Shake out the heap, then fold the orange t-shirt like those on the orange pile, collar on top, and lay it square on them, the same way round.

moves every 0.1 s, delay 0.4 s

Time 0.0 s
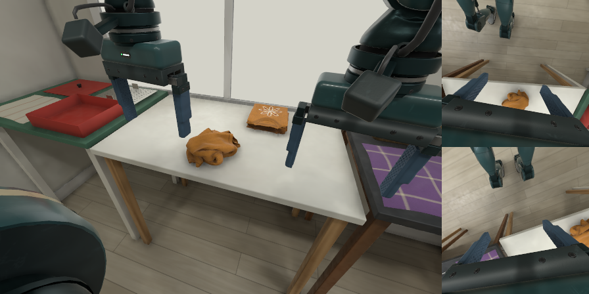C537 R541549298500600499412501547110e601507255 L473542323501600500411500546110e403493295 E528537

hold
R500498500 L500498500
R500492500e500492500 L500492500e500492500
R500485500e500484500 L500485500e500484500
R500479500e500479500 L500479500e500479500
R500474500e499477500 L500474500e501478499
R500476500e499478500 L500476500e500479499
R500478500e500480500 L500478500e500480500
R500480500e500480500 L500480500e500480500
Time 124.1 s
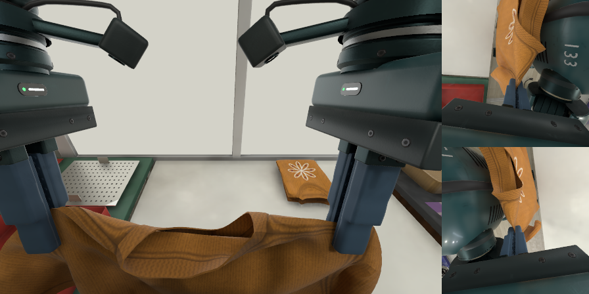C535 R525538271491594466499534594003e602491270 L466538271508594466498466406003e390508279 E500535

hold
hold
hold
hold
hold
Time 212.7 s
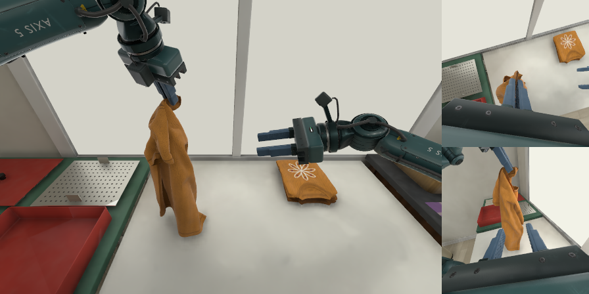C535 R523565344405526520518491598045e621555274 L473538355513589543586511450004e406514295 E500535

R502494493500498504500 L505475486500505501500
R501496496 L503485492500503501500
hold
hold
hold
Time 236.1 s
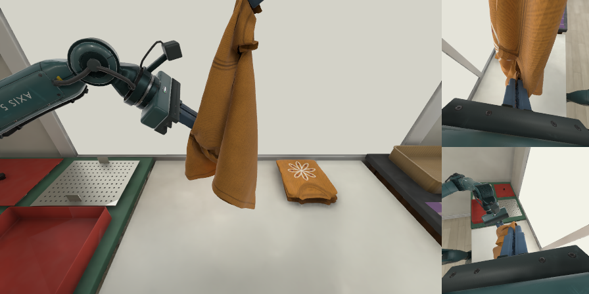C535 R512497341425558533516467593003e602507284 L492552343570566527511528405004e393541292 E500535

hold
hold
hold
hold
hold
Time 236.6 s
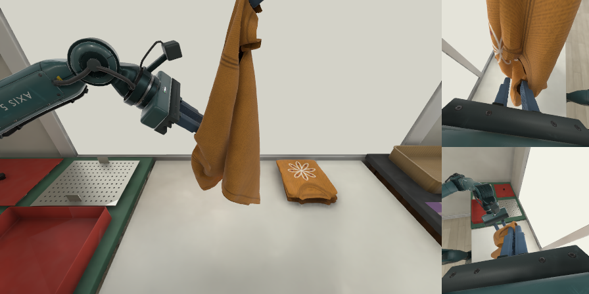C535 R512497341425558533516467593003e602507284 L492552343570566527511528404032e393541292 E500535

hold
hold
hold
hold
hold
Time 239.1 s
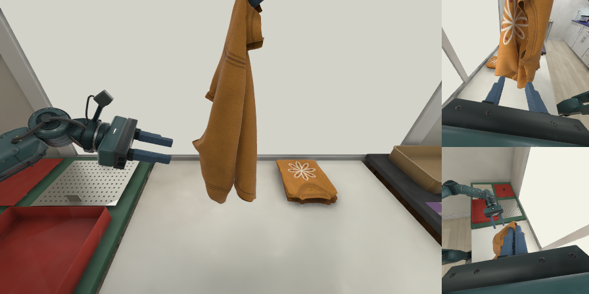C535 R512497341425558533516467593003e602507284 L471569339593534515511513401044e377562270 E500535

hold
L500500500
hold
hold
hold
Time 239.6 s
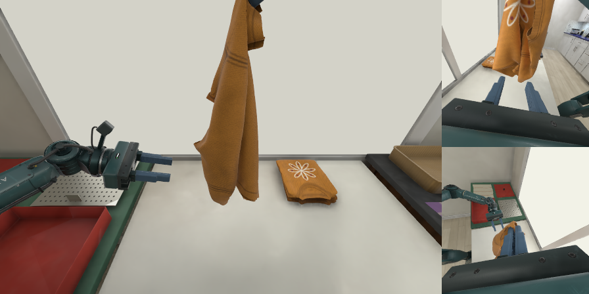C535 R512497341425558533516467593003e602507284 L470579339596526513510510401044e378567268 E500535

hold
hold
hold
hold
hold
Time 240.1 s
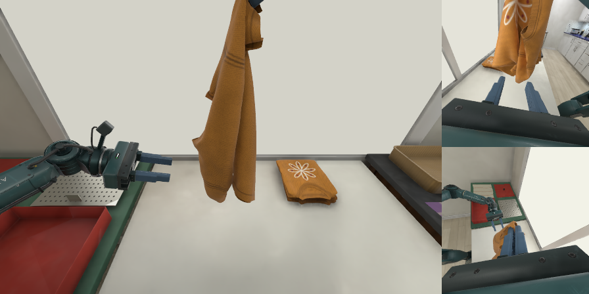C535 R512497341425558533516467593003e602507284 L470579339596527513510510401044e378567268 E500535

hold
hold
hold
hold
hold
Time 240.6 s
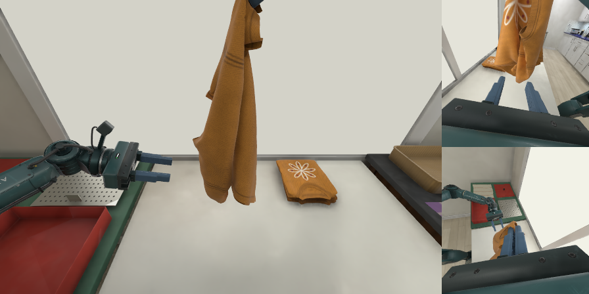C535 R512497341425558533516467593003e602507284 L470579339596527513510510401044e378567268 E500535

hold
hold
hold
hold
hold
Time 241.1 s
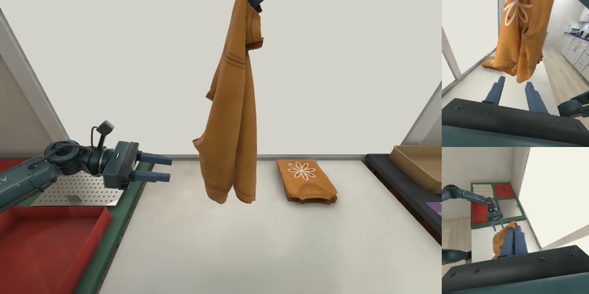C535 R512497341425558533516467593003e602507284 L470579339596527513510510401044e378567268 E500535

hold
hold
hold
R500500499500497498500 L501500498500501499500
R500499499501494497500 L503500497
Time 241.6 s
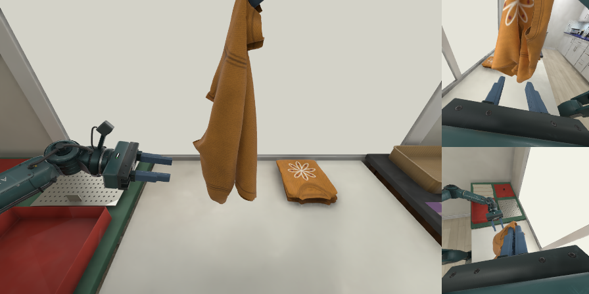C535 R512497341425558533516467593003e602507284 L470579339596527513510510401044e378567268 E500535

R500499500501492496500 L503500496499501499500
R500500500501491496500 L503499495499501499500
R500500499501490496500 L504499494499502499500
R500499499502490495500 L504499494499502498500
R500499500502489495500 L504499493499502498500
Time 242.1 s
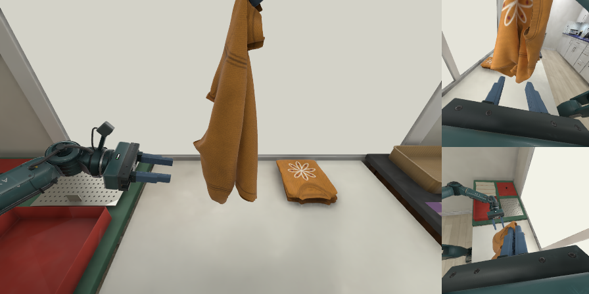C535 R512497341425560528508466594003e600506286 L471579338596525511509509401044e378567268 E500535

R500499499501488496500 L504499493499501498500
R500500499501487497500 L504499493498501498500
R500499499502487497500 L505500493498502499500
R500499500502487497500 L505500493499502499500
R500499500501487498500 L504499494499502498500
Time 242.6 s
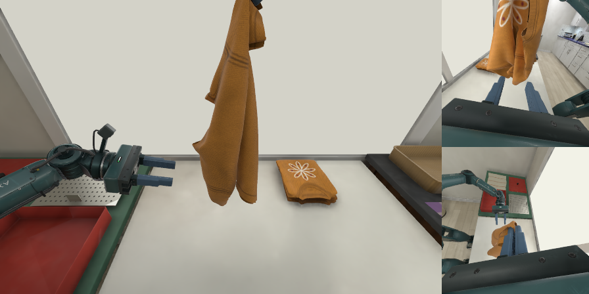C535 R512496341426566514486464592003e594506290 L473579334597523508507507400044e378568267 E500535

R499499499501487499500 L504499494
R500500499501488499500 L504499494499501498500
R500500499501489499500 L504499494499501498500
R500499500501490499500 L503500494499502499500
R500499500501491500500 L503500495499502499500
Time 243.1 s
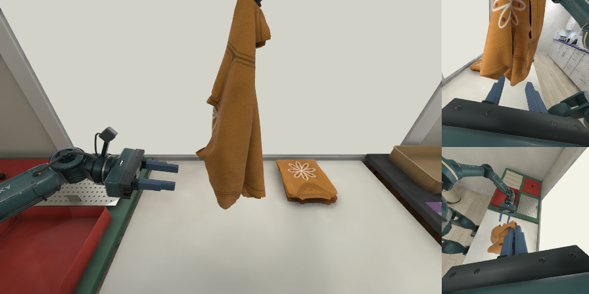C535 R512496340427569498462462584003e586505294 L475578331598520504504504400044e378569267 E500535

R500500500501492501500 L503500496
R500500500
hold
hold
hold
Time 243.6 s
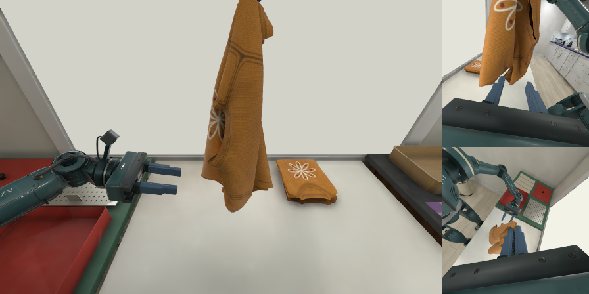C535 R512496340429569486447461575003e579505297 L477578328598518502501502400044e378570266 E500535

hold
hold
hold
hold
hold
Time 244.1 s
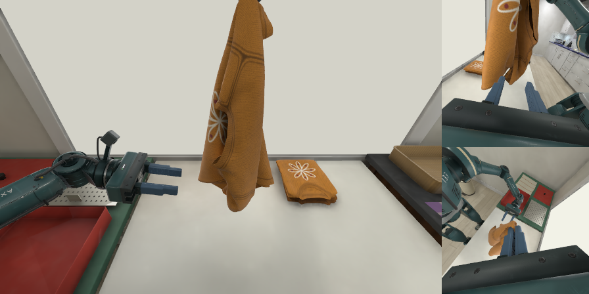C535 R512496340429569485446461575003e579505297 L477578328598518502501502400044e378570266 E500535

hold
hold
hold
hold
hold
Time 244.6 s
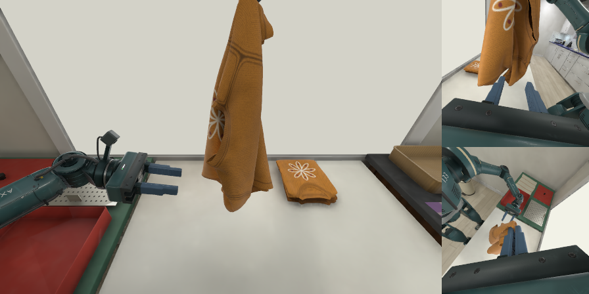C535 R512496340429569485446461575003e579505297 L477578328598518502501502400044e378570266 E500535

hold
hold
L507499497500500499497
L514499494499501498500
L518500491499501498500
L520500491499501497500
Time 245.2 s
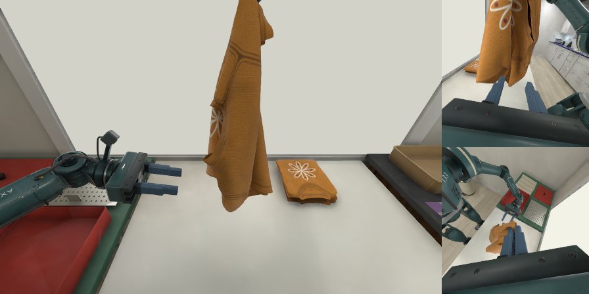C535 R512496340429569485446461575003e579505297 L477578328598518502501502400044e378570266 E500535

L522500491499501497500
L522500492499500498497
L522500493499500498500
L520500495500501498500
L517499497500500498500
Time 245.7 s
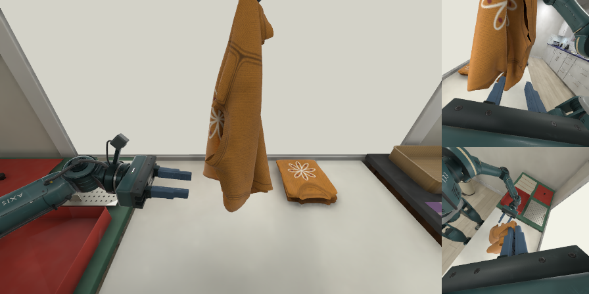C535 R512496340429569485446461575003e579505297 L486578324599514500500501400041e381573269 E500535

L515499499500500498500
L515499500
L515499500500500499500e507501509
L513499500500500499500e506500508
L512500499500500499500
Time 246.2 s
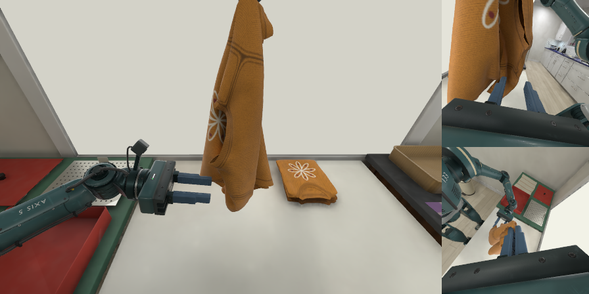C535 R512496340429569485446461575003e579505297 L497578321600510499499500400038e386577273 E500535

L511500500
L510499500500500499500
hold
L501500500
hold
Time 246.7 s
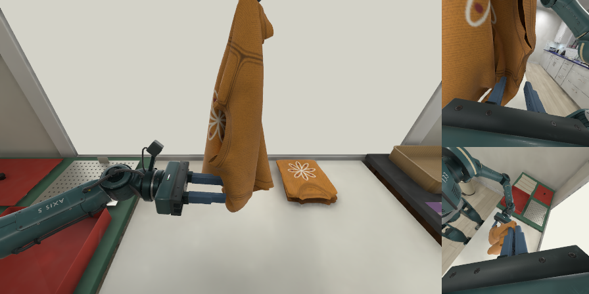C535 R512496340429569485446461575003e579505297 L504578321600508499499500400038e390578277 E500535

hold
hold
hold
hold
hold
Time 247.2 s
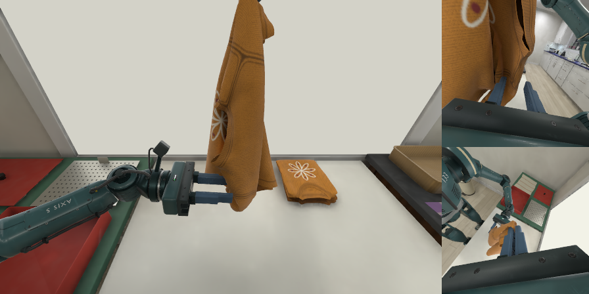C535 R512496340429569485446461575003e579505297 L506577321600507499499500400038e391579277 E500535

hold
hold
hold
hold
hold
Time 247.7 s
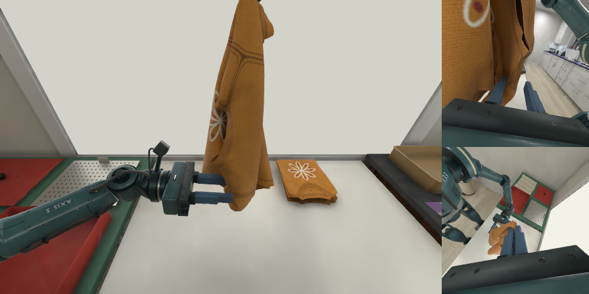C535 R512496340429569485446461575003e579505297 L506577321600507499499500400038e390579277 E500535

hold
hold
hold
hold
hold
hold
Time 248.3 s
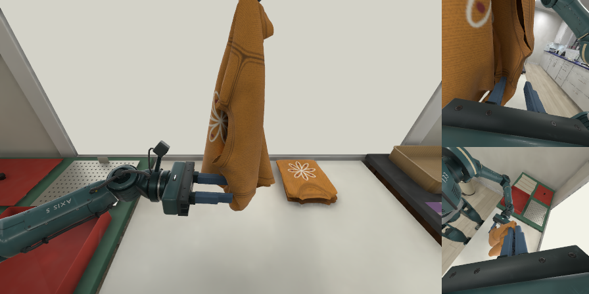C535 R512496340429569485446461575003e579505297 L506577321600507499499500400038e390579277 E500535

hold
hold
hold
hold
hold
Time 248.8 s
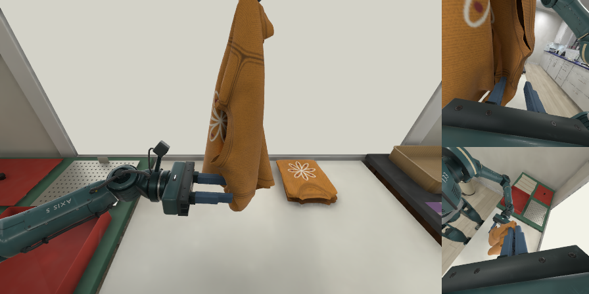C535 R512496340429569485446461575003e579505297 L506577321600507499499500400038e390579277 E500535

hold
L500500500500500500492
L501500499500500500486
hold
L502499499500500500495
L504499499
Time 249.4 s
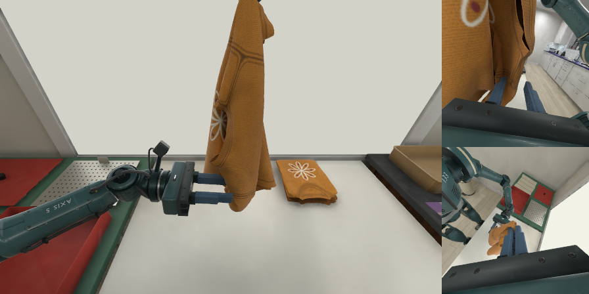C535 R512496340429569485446461575003e579505297 L506577321600507499499500400037e390579277 E500535

L506499498
L507500499500500500497
L506500499500500500509
L504500500
hold
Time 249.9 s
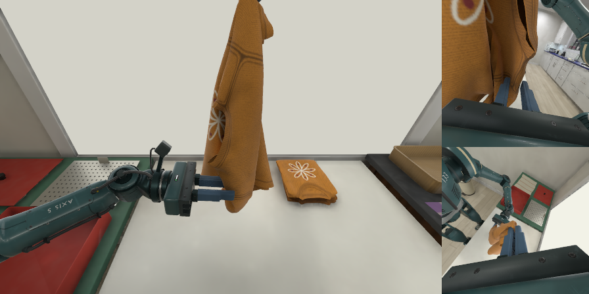C535 R512496340429569485446461575003e579505297 L508577320600507499499500400023e391579278 E500535

hold
hold
hold
hold
hold
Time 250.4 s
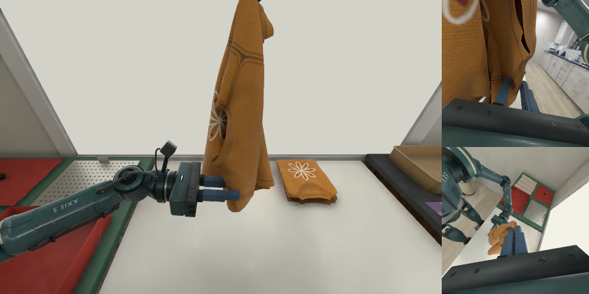C535 R512496340429569485446461575003e579505297 L510577320600507499499500400022e392579279 E500535

hold
hold
hold
hold
hold
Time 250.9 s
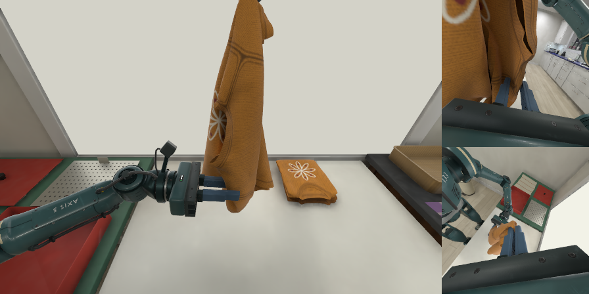C535 R512496340429569485446461575003e579505297 L510577320600507499499500400022e392579279 E500535

hold
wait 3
L500500500500500500490
L500500500500500500490
L500500500500500500491
L500500500500500500494
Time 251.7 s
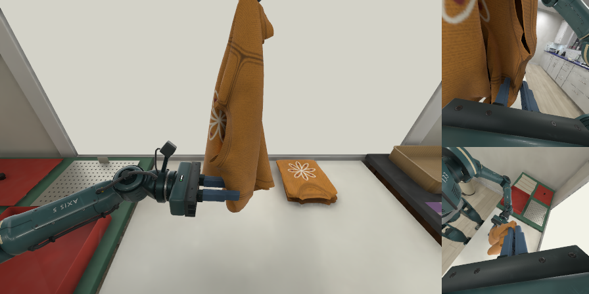C535 R512496340429569485446461575003e579505297 L510577320600507499499500400022e392579279 E500535

L500500500500500500494
hold
hold
hold
hold
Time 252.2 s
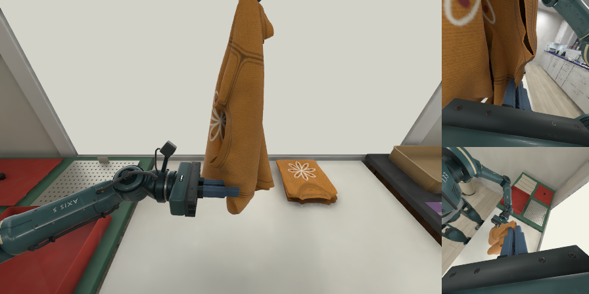C535 R512496340429569485446461575003e579505297 L510577320600507499499500400003e392579279 E500535

hold
hold
hold
hold
hold
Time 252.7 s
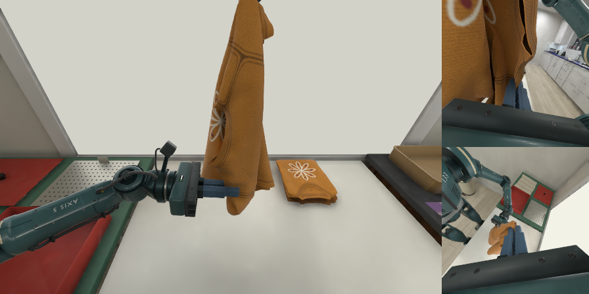C535 R512496340429569485446461575003e579505297 L510577320600507499499500400003e392579279 E500535

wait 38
R504503500499501499500 L493494502501499503500
R507506500499504499500 L487488505501499507500
R509508501498506499500 L483485507502498510500
R511509501498506499500 L481483508502498511500
R511510501498506499500e518504494 L479481508502498512500
R512511501498507499500 L477480509502498513500
R513510500498507499500 L477479509503498513500
R513511501498507500500 L477479509503498513500
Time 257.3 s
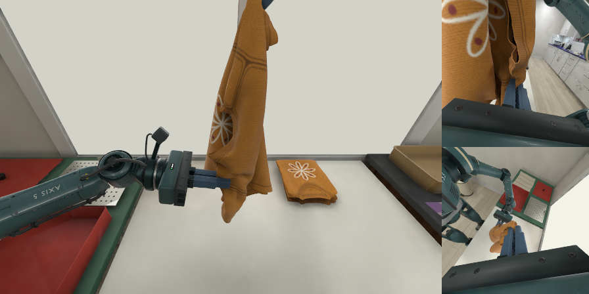C535 R516499340429570489452464580003e585507296 L503571323598520502502503400003e386567280 E500535

R513512501498508500500 L477479510503497513500
R513512501497508499500 L479480510503497513500
R512511501497507499500 L482481509502498513500
R512511502498507500500 L483482508501498513500
R512511502498507500500 L485483508501498512500
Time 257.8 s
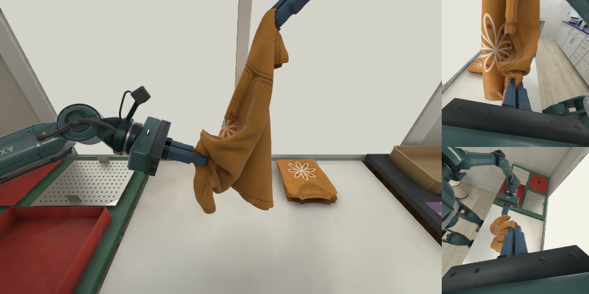C535 R523505341429570496463467587003e595511292 L490559328590543508505509400003e381550280 E500535

R512512501498506500500 L487483507501499512500
R512512501498506499500 L488484507502499512500
R512513501498507498500 L489484508502499512500e507478506
R512513501498507498500 L489484508501499512500
R512513502498506498500 L489484507501498512500
